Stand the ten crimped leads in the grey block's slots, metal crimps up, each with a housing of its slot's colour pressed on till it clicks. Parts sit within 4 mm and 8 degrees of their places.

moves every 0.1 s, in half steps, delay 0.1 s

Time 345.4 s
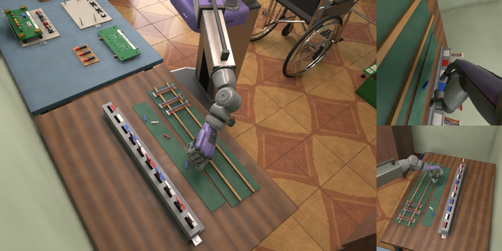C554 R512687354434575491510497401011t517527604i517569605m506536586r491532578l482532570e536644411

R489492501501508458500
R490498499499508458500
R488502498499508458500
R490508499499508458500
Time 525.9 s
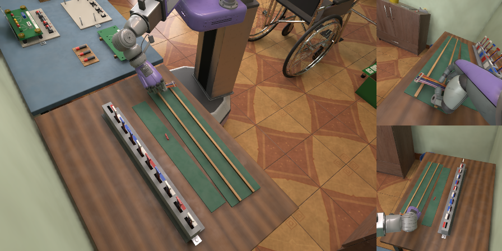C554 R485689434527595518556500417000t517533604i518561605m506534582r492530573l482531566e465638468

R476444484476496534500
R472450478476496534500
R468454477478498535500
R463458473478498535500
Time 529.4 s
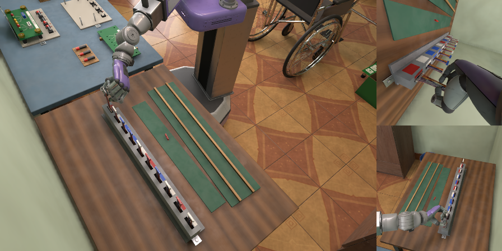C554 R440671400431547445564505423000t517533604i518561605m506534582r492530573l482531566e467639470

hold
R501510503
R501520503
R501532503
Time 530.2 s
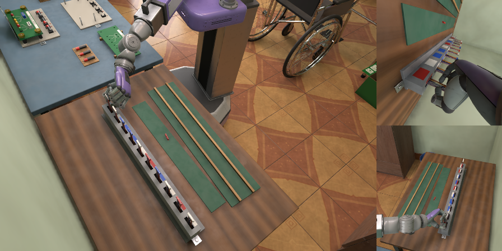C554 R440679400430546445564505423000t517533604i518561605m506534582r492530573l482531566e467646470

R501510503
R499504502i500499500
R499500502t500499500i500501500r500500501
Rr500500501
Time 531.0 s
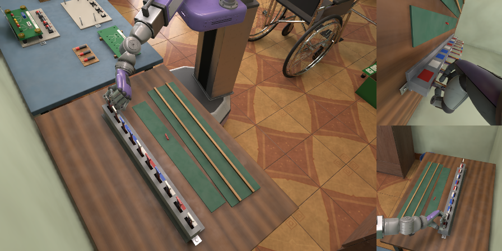C554 R440682400430546445564506423004t517530604i518564605m506535583r492530575l482531567e467648470

Rm500501503l500501502
Ri500501500r500500502
Rr500500501l500500502
hold
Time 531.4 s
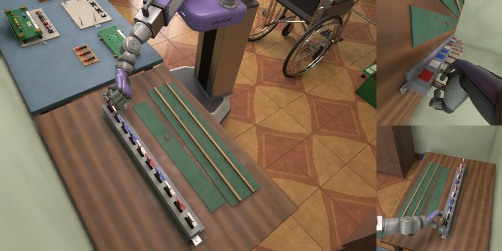C554 R440682400430546445564506423010t517527604i518569606m507536586r491531578l482532569e467648470

hold
R510496508
R520492515
R532488517504500495500
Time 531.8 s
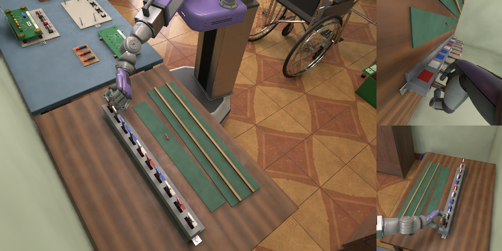C554 R440682401430546445564506423010t517527604i518569606m506536586r491531578l482532570e468648470

R540488513511502487500
R549490504518506479500
R559492494522510472500
R565494484523512470500
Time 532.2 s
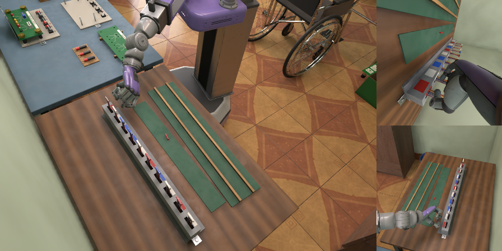C554 R448680403433554449563506423010t517527604i518569606m506536586r491531578l482532570e473644471

R569498477523512468500
R573502470522510467500
R577504465520510465500
R577508458518510464500
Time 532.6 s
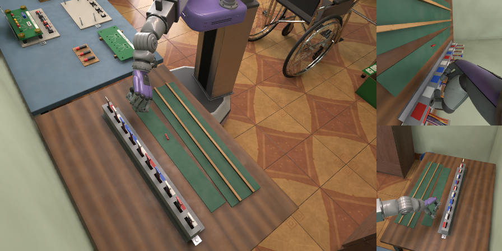C554 R461681399442573464558506419010t517527604i518569606m506536586r491531578l482532570e480637462

R576512456518512464500
R574514455516512465500
R570516456516512465500
R562518460515510463500
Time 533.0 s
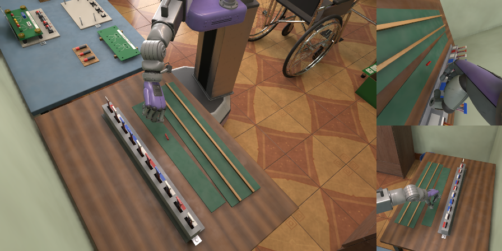C554 R477684391459588478553503415010t517527604i518569606m506536586r491531578l482532570e486634449

R555520461515512463500
R545520467513512462500
R537520472512512464500
R523522480510512463500
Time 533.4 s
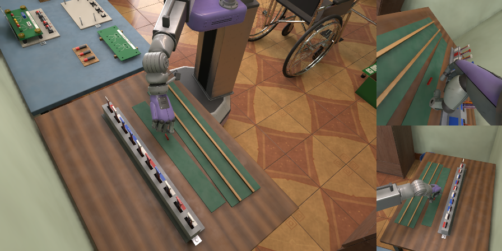C554 R490689383483598490545499411010t517527604i518569606m506536586r491531578l482532570e488636437

R515520488509512467500
R504512493506508477500
R501504498501504490500
hold
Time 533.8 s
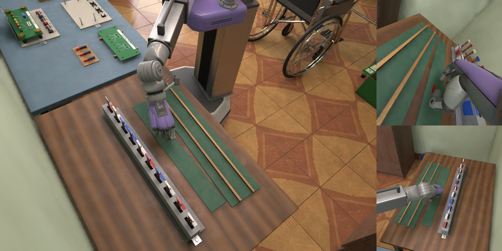C554 R493692381501600497539496408010t517527604i518569606m506536586r491531578l482532570e484640431

hold
hold
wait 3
R499510502500496500500
R499520502500494500500
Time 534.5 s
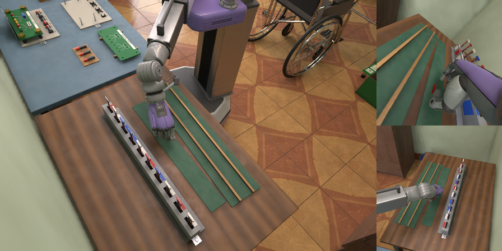C554 R493693381501600496539496408010t517527604i518569606m506536586r491531578l482532570e484640431

R499524502500494500500
R501520503
R501512503
R499508502
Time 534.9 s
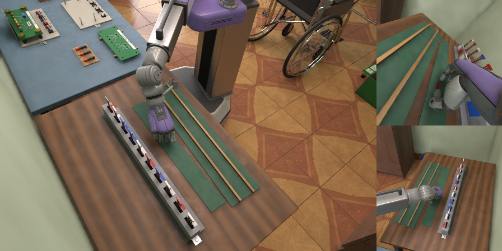C554 R493697381501600496542496409010t517527604i518569606m506536586r491531578l482532570e483644431

hold
hold
hold
Rt500504500i500496499
Rt500502499i500498499
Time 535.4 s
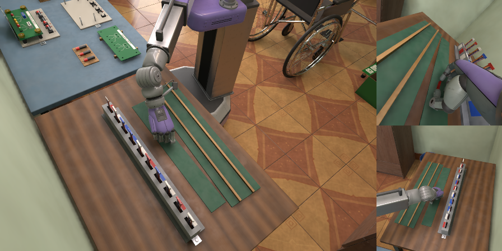C554 R493698381501600496542496409010t517527604i518569606m506536586r491531578l482532570e483645431

Rt500503499i500496499m500499497r500499496l501500498
Rt500501500m500500501r500500499l501500501
Rt500499500i500499500m500501501
Rt500501499i500498499m500500499r500500498l501500499
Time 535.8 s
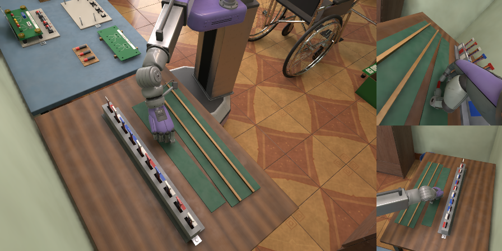C554 R493698381501600496542496409006t517529604i518565605m507535586r491531577l482532569e483645431

Rt500503499i500497499m500498496r500499496l501499497
R499496502m500498496r500499496l501499496
Rm500498496r500499496l501499496
Ri501497499m500498496r500499496l501500497
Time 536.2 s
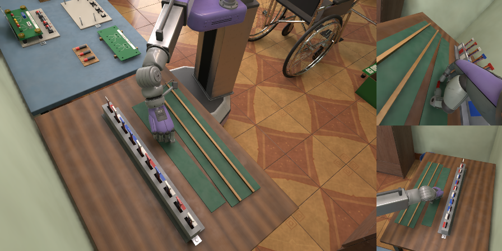C554 R493698381501600496542496409004t517530604i518565604m507534582r491530574l482531566e483645431

Rt501503499i501496499m500499496r500499496l501500497
Rt500502499i500497499r500499496
Ri500497499m500501498r500500497l501500500
R501498503
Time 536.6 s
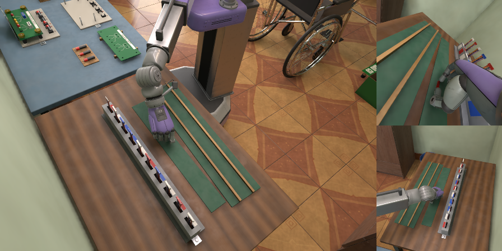C554 R493698381501600496542496409003t518530604i518565605m507533578r492529570l483531562e483645431

R501494503t500503499
R499488502i501496498r500500498
R497474503m500500499l501500500
R494458506497500503500
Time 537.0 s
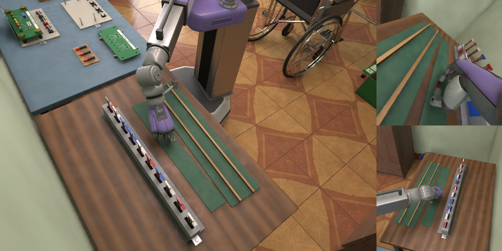C554 R493697381501600496542496409004t518530604i518565605m507534577r492530570l483531562e483644431

R484442511496498507500
R471434518492496510500
R453430528492494512500
R437428538491494514500
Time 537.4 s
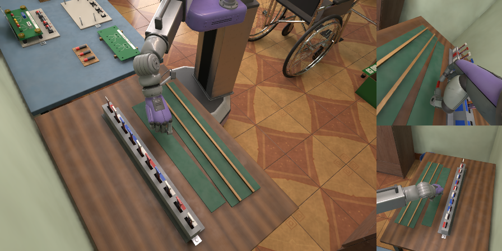C554 R489686383497600493543495410004t518530604i518565605m507534576r492529570l483530562e482636434

R422432544491496514500
R415440545491496514500t500503498r500500498
R410450548491496514500t500504498i501495498m500499498r500500497l500501499
R408458547491494514500t500505498m500499497r500500496l501500498
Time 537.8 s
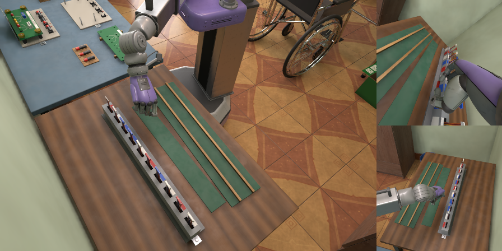C554 R474674391488598486547493412003t518530604i518565605m507533576r492529569l483531561e473626443

R407464545491494514500t500505497i501494497m500499496r500499496l501500497
R413472540491496514500t500505498m500500496r500500496
R419480534491496514500t500504498i500495498m500500498
R427484528492496512500t500503498i500496498m500500501l500500501
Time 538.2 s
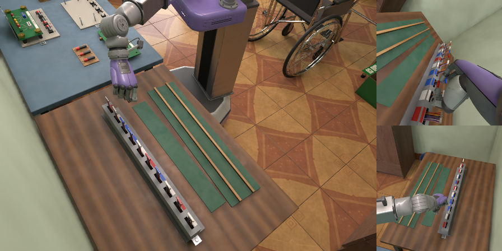C554 R456667398480596480550492414003t518530604i518565605m507533571r492529565l483531558e461621453

R438492521492496512500m500500503r499500500l500500503
R449498514492496512500t500502499m500500504r499500501
R462504506492496512500r499500502l501501503
R470504501492496510500m500501502
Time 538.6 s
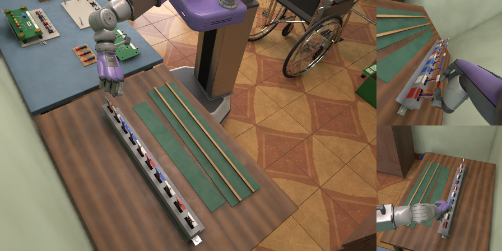C554 R444666402473593474553492416003t518531604i518565605m507532575r492529567l483531559e453621458

R485504499
hold
hold
hold
R499498502
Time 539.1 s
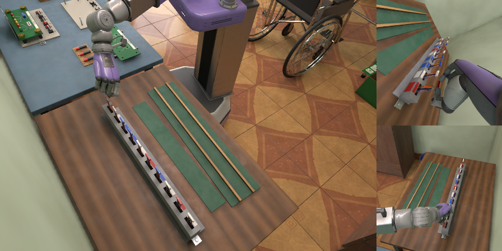C554 R441667401471591471555491417003t518530604i518565605m507533576r492529568l483531560e451622459

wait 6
R503504505490502511500
R502512507479504525500
R504518508474504533500
R503516505475502532500t500503498l501500501
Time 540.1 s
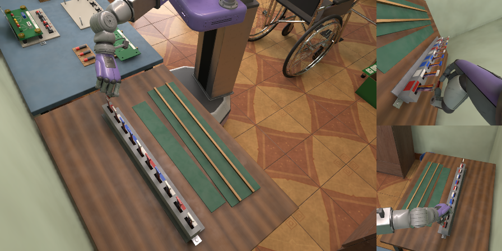C554 R441668401467589468555491417003t518530604i518565605m507533576r492529568l483531560e454625462

R501510503484500522500
R497504501492500510500
R496500499t499502499
R496500499
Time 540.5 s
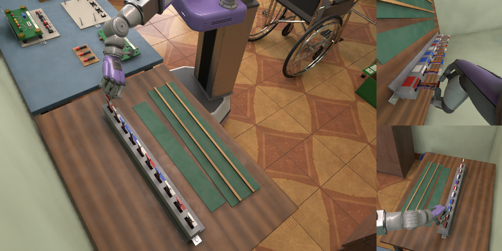C554 R441670401452576457556489418003t518531604i518565605m507533576r492529568l483531561e460631466

Rm500500499r500500498
hold
R500498500
hold
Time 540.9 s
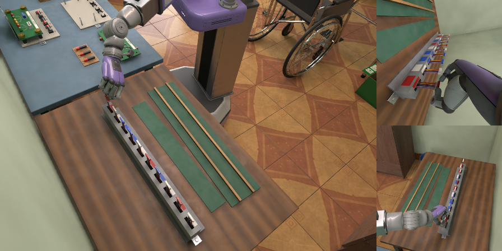C554 R440671401451576457555489418003t517531604i518565605m507533575r492529568l483531561e459631466

hold
hold
R499498504
hold
hold
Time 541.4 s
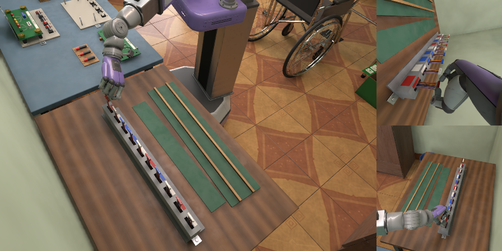C554 R440671401451576457555489418003t517531604i518565605m507533575r492529568l483531561e459631466

hold
R502496501
hold
R503498499
hold
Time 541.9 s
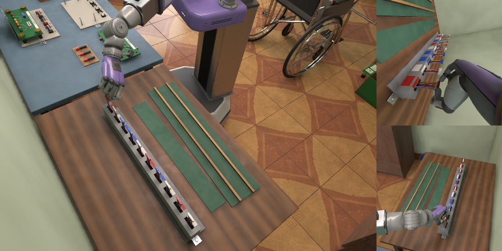C554 R440671401451576457555489418003t517531604i518565605m507533575r492529568l483531561e459631466

R500498500
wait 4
R501496504
R500496506
R502494507
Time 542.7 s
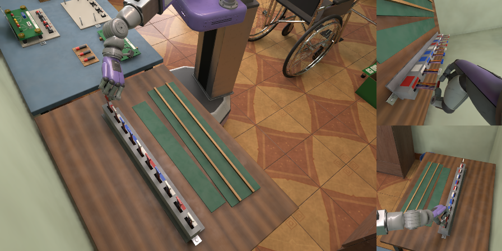C554 R441670400451576457555489418003t517531604i518565605m507533575r492529568l483531561e459631466

R502494507
R504492506501500498500
R503490503508500488500
R499486502518500477500
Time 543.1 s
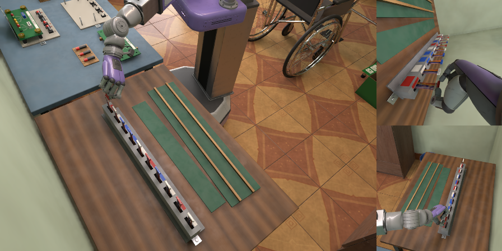C554 R441670401451576457555489418003t517531604i518565605m507533575r492529568l483531561e460630466

R496482501525498468500
R496480499525496468500
R498486499518496479500
R500492500508498490500t500502499
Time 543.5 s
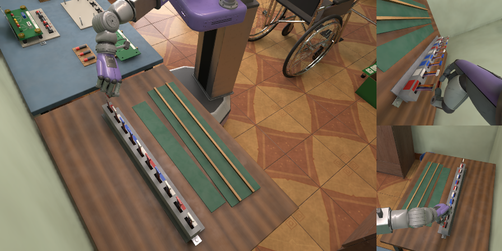C554 R441667402466589468555491417003t517531604i518565605m507533575r492529568l483531561e453623461

hold
hold
hold
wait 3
R496506501488504511500
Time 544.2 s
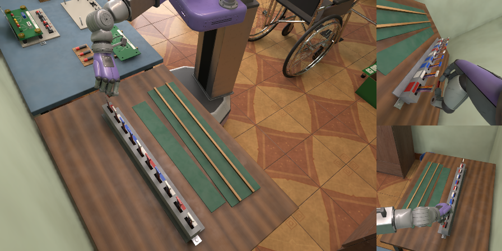C554 R441667401471591471555491417003t517531604i518565605m507533575r492529568l483531561e451622459

R492514497478506522500
R492516497473504529500t500503499i501495498
R493512496478502528500t500504498m500500499r500500497l501500500
R496512499485500518500t500503499m500499498l501500499
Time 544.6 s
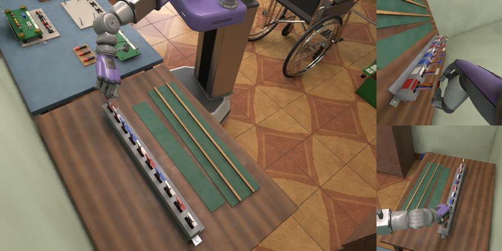C554 R440669400460583462554488417003t517530604i518565605m507533575r492529568l483531561e455627463

R499510502i501496498m500500499l501500500
Rm500500501r500500499l501500501
R503500503499500502500t500502498l501500502
R503498503m500500502r499500500
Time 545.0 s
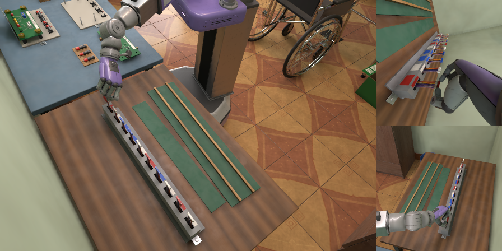C554 R439671400453577457555488417003t517530604i518565605m507533574r492529567l483531559e457631465

R504498506r499500500l500500502
Rr499500500
hold
R499492502501500496500
